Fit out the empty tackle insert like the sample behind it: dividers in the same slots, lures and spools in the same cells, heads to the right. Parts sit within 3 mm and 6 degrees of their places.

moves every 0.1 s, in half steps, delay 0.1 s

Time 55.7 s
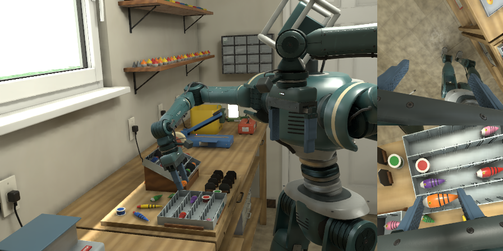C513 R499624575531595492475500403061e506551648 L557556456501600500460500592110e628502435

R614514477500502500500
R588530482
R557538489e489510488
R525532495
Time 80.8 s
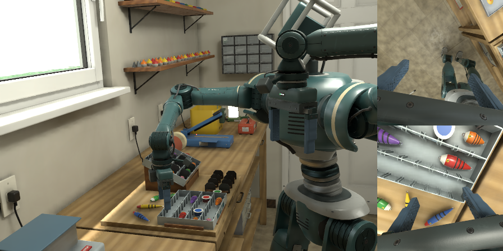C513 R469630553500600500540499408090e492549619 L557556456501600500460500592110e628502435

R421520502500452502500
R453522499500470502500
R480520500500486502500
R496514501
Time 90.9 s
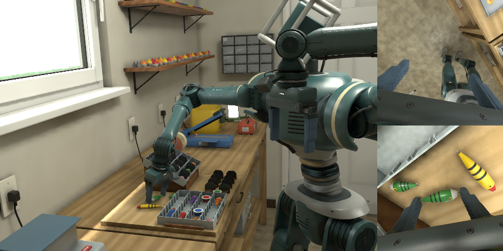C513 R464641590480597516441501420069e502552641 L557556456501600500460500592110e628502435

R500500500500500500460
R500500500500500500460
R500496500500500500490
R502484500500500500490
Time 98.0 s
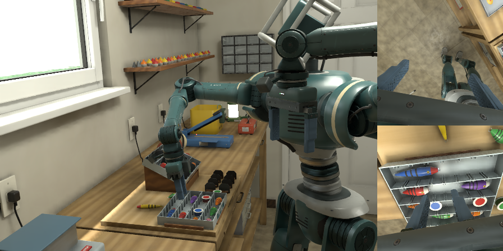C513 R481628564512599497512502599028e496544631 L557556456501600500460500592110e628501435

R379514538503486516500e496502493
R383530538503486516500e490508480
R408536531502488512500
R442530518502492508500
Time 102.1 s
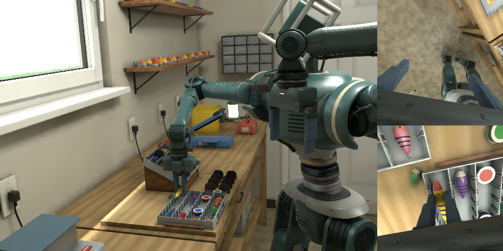C513 R489632582500600499597500474016e507546648 L557556456501600500460500592110e628501435

R500508500
hold
hold
hold
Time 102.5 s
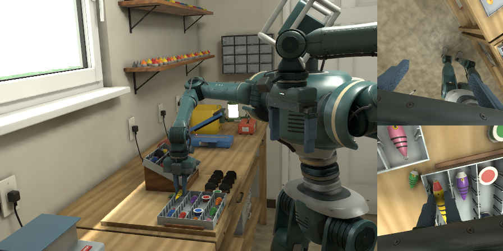C513 R489633582500600500596500474016e506546647 L557556456501600500460500592110e628501435

hold
R500504500
R500506500
R500508500
R500510500
R500510500
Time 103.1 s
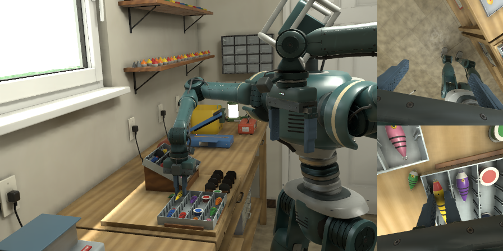C513 R489635582500600499596500474016e506547647 L557556456501600500460500592110e628501435

R500510500
R500510500e501514504
R500510500e501514504
R500510500e500508500
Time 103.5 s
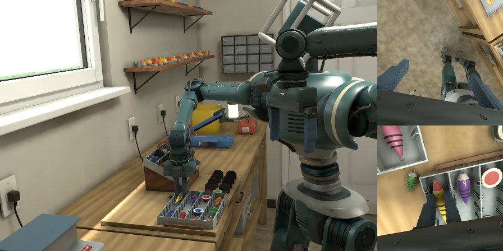C513 R489637582500600499596500474016e506549647 L557556456501600500460500592110e628501435

R500510500
R500510500
R500510500
R500510500
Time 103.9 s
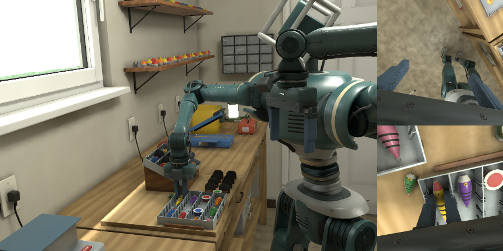C513 R489639582500600500596500474016e505550646 L557556456501600500460500592110e628501435

R500508500
hold
hold
R500502500500500498510
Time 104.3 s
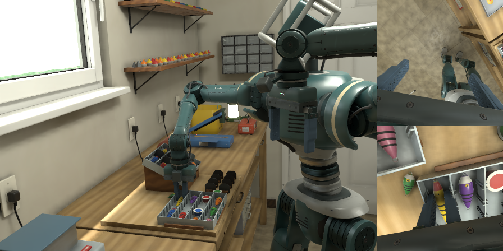C513 R489640582500600499596500474016e505550646 L557556456501600500460500592110e628501435

R500502500500500498504
R500492500
R500476500
R500460500
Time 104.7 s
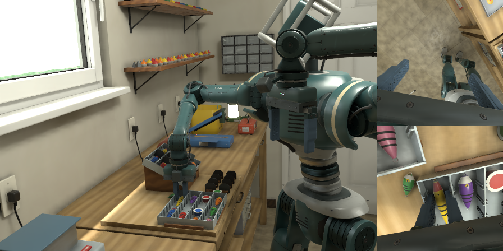C513 R489639582501600499596499474020e506549647 L557556456501600500460500592110e628501435

R500448500
R495456505502500500500
R491478516508500498500
R482494532515500495480
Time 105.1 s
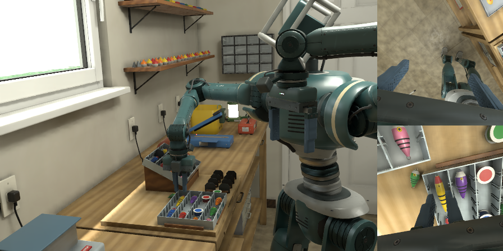C513 R488630583501600500596499474020e508547649 L557556456501600500460500592110e628501435

R471500551525500493500
R468504555527502493500
R473508546523502493500
R482514532515500495500
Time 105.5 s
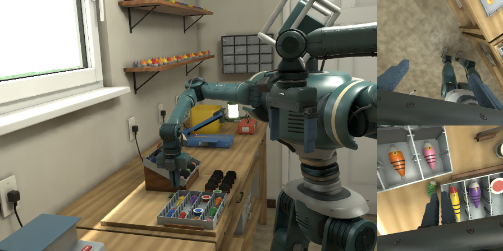C513 R482631594507598519596499473000e506547646 L557556456501600500460500592110e628501435

R493516516508498498500
R497512507
hold
hold
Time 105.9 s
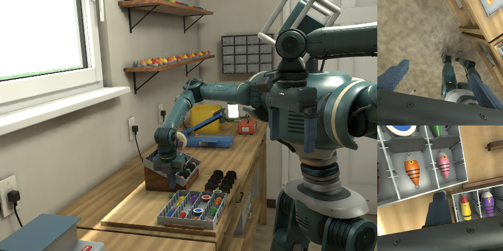C513 R480633596507597522596499474000e505548645 L557556456501600500460500592110e628501435

hold
R502502498
R502504500500502500500e497494495
R502506500
R500508500
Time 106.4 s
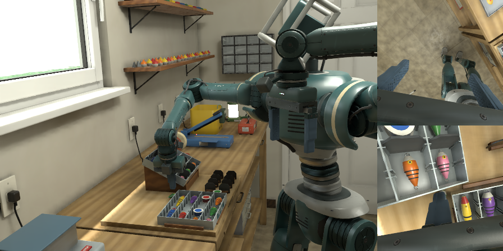C513 R481634596507597522596499473000e504547645 L557556456501600500460500592110e628501435

R500510500
R500510500
R500510500
R500510500
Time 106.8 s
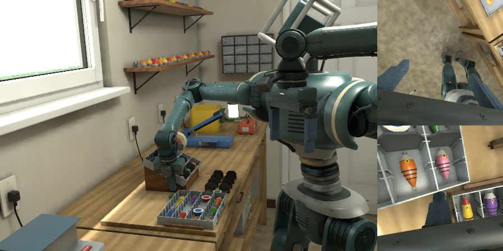C513 R481636596507597522596499473000e504548644 L557556456501600500460500592110e628501435

R500510500
R500510500
R500510500
R500510500
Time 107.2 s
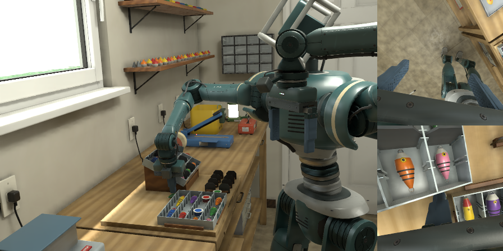C513 R481638596507597522596499473000e503548644 L557556456501600500460500592110e628501435

R500508500
R500500500
hold
hold
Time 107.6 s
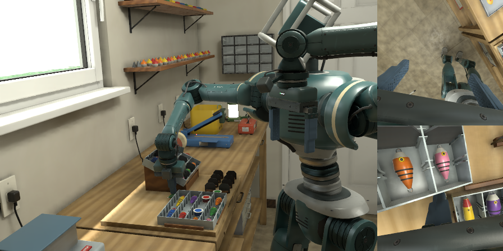C513 R481638596507597522596499473000e503548644 L557556456501600500460500592110e628501435

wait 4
R500504502
R498506500
R493506495
R485506489
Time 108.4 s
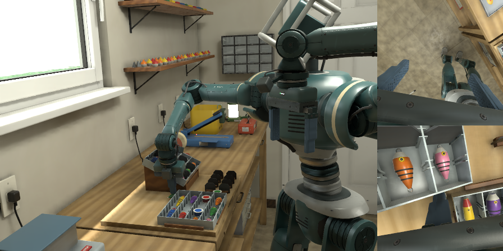C513 R481638596507597522596499473000e503548643 L557556456500600500460500592110e628501435

R478508480
R475510476
R480510482
R487510488
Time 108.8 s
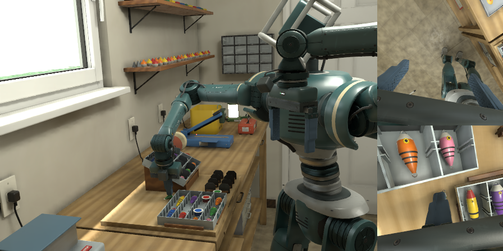C513 R476638592507597523596499473000e500549639 L557556456500600500460500592110e628501435

hold
hold
hold
R498490500
R500478500
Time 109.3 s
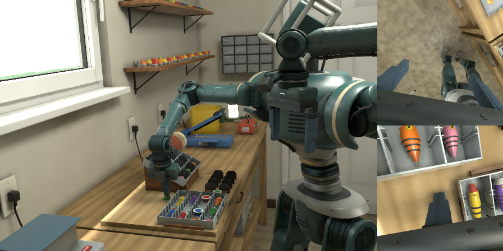C513 R475638591507597523596499473000e500549638 L557556456500600500460500592110e628501435

R500466500500498500500
R500462500500494500500
R500474500500480500500
R498490498500464500540
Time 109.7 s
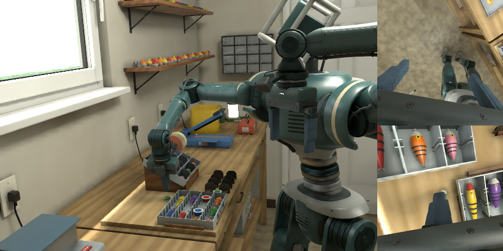C513 R475631591506597523597499476000e501546640 L557556456501600500460500592110e628501435

R495500497498444498540
R495502497495430497540
R497502496496424499540e509492513
R495502495496424499532
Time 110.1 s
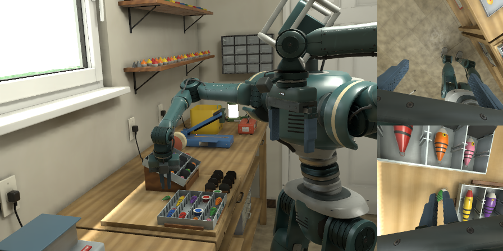C513 R474631591496598521596498527025e502546642 L557556456501600500460500592110e628501435

R495510495496428499500
R497520496496436501500
R498522498498456500500
R500518498498474500500
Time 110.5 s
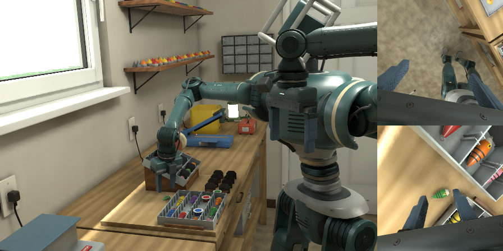C513 R474634590488598514576500565048e504547645 L557556456501600500460500592110e628501435

R500510498
hold
R500500500500500500500
hold
R500502500
R500510498
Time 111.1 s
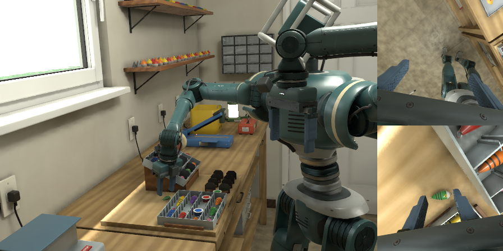C513 R474636590487598513571500571048e504547645 L557556456501600500460500592110e628501435

R500520498
R500528500
R498528500
R498520500
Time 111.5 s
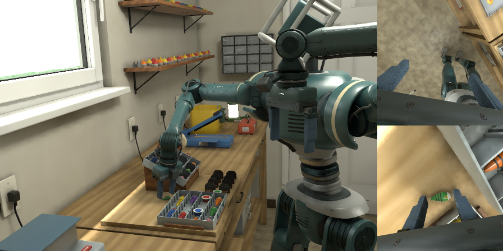C513 R474641589487598513571500571048e503549643 L557556456501600500460500592110e628501435

R500510500
R502506500e502510502
R500502500500500498460e503510504
R500502500500500498460e503508504
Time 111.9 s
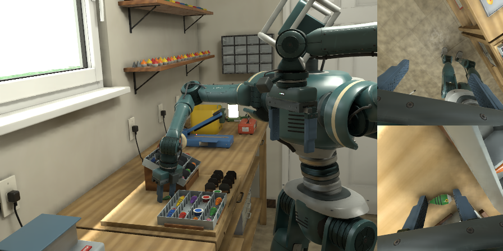C513 R474642589487598513571500571047e503551643 L557556456501600500460500592110e628501435

R500502500500500500460e500504500
R502502502500500500490
R500498502500500500490
R500486502500500500490
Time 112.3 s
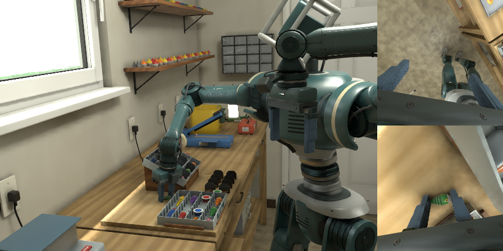C513 R474642589488598513571500571037e503551643 L557556456501600500460500592110e628501435

R502470498
R514448489500494500500
R532438477500486500500
R556456462500476500500
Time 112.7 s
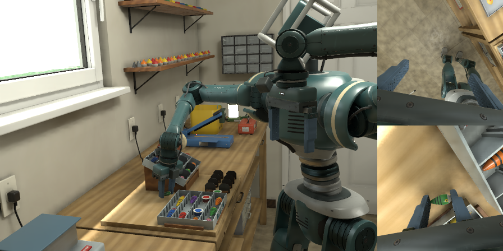C513 R476634588487598512568500573037e505548646 L557556456501600500460500592110e628501435

R575482448500466500500
R586496440502462500500
R587500438500460500500e471498457
R586500440500462498500e467494449
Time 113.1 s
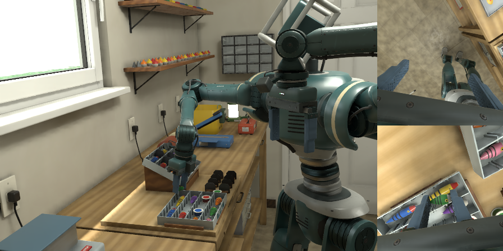C513 R492630577484598509548500588037e501548640 L557556456501600500460500592110e628501435

R579502445500466498500
R554508463500476500500
R531514480500486500500
R513518491
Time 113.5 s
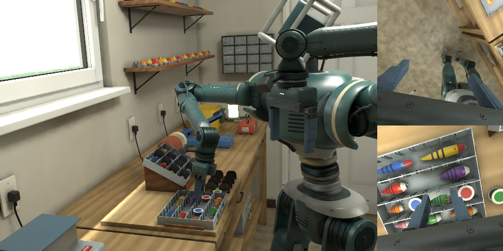C513 R506631567483598505528500596037e496549630 L557556456501600500460500592110e628501435

R502516498
R500510500
hold
hold
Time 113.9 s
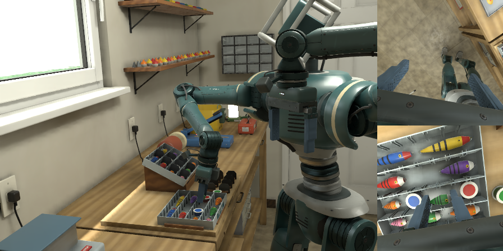C513 R507633566483598505527500596037e495550629 L557556456501600500460500592110e628501435

hold
R498502500
R498504500
R500508500
R500510500
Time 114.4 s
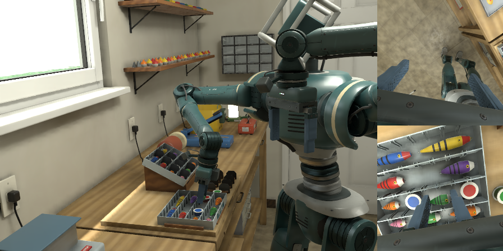C513 R507635566483598505527500596037e495551629 L557556456501600500460500592110e628501435

R500510500
R500510500
R500512500
R500512500
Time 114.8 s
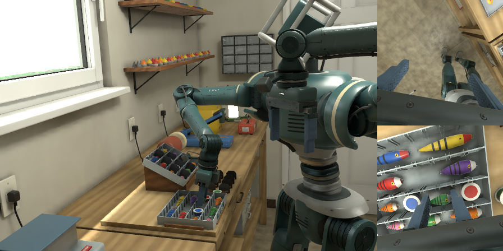C513 R507637566483598505527500596037e495552628 L557556456501600500460500592110e628501435

R500510500
R500510498
R500510500
R500510500
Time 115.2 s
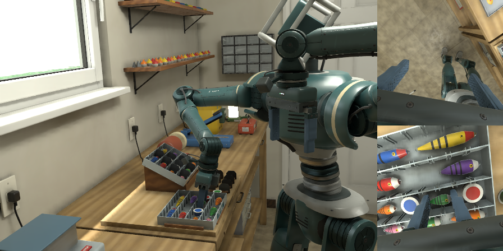C513 R507639566483598505527500596037e495553628 L557556456501600500460500592110e628501435

R500512500
R500512500
R500508500
hold
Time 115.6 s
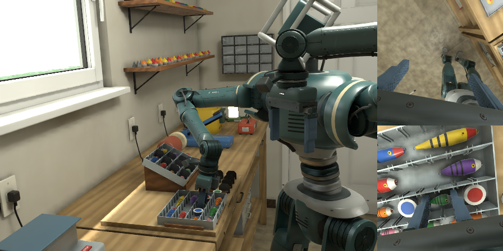C513 R507641566483598505527500596037e495554627 L557556456501600500460500592110e628501435

hold
R500500500
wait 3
R500500500500500500510
R500500500500500500507
hold
hold
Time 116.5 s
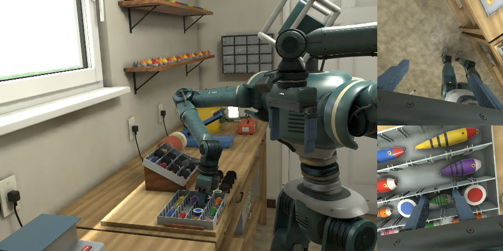C513 R507641566483598505527500596044e495554627 L557556456501600500460500592110e628501435

R500494500
R500482500
R500466500
R500448500
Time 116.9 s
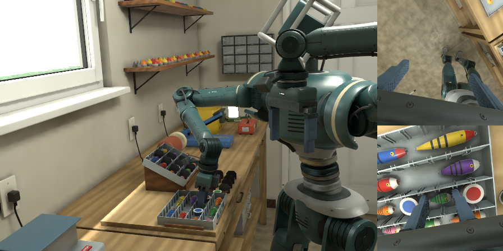C513 R507637566483598505527500596044e495552628 L557556456501600500460500592110e628501435

R500448500500502500500
R498468502498510498500
R499490504495524497500
R498500509491548496500
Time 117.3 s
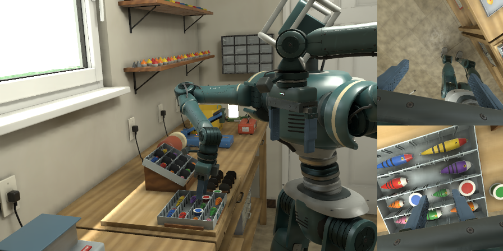C513 R507630567484599505535501594044e496549632 L557556456501600500460500592110e628501435

R498502511489566494500
R498502511488576490500e513504526
R498500511487578488500
R498500511489578486500
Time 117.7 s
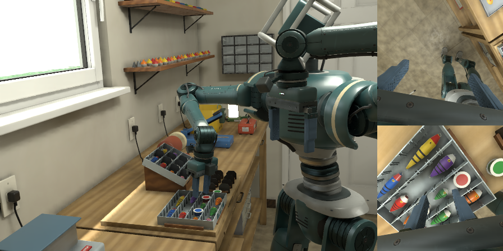C513 R506630569493600502578504562044e499551638 L557556456501600500460500592110e628501435

R498500509491566485500
R499500506494542491500
R500500502497522496500
R500500500500508498500
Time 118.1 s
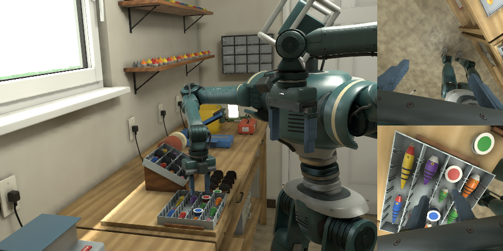C513 R506630570500600499595500530044e502552642 L557556456501600500460500592110e628501435

hold
hold
B500500497
B499502486
